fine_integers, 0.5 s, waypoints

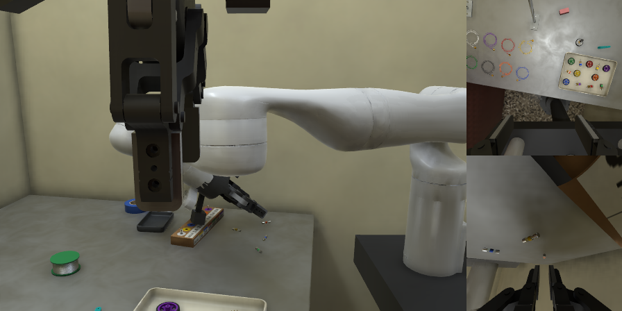R 383 -470 41, -73 -30 -61, 37 -93 1, 14. L 453 165 307, 0 0 -100, 0 -100 0, 85. Camera 416 404 368, 1 -97 -23, -100 -1 0
38260,-46996,4146,26287,5069,-12841,1401,45343,16491,30716,31416,-7,15,8540

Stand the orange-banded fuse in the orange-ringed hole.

37643,-47351,2766,25894,5014,-13530,1400,45358,16486,30710,31413,-11,-8,8540
